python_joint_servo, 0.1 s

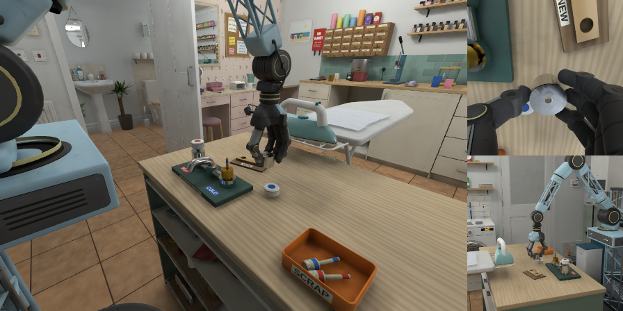R joints -1 33 -5 118 5 30 -5, 633 -28 97, 0 0 -100, 100 -4 0, 46, tips 0 -32 175, 30 26 177, 0 37 179, -30 26 177. Torso joints 476. Camera 129 -455 386, 59 70 -40, 76 -65 -1
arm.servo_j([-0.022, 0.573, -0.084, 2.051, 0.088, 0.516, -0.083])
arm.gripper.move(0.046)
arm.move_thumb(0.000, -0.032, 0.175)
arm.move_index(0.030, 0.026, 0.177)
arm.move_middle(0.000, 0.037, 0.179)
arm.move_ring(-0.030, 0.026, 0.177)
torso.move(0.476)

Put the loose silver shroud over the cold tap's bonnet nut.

arm.servo_j([-0.058, 0.455, -0.095, 2.143, 0.076, 0.548, -0.051])
arm.gripper.move(0.031)
arm.move_thumb(0.000, -0.028, 0.175)
arm.move_index(0.030, 0.027, 0.177)
arm.move_middle(0.000, 0.027, 0.177)
arm.move_ring(-0.030, 0.027, 0.177)
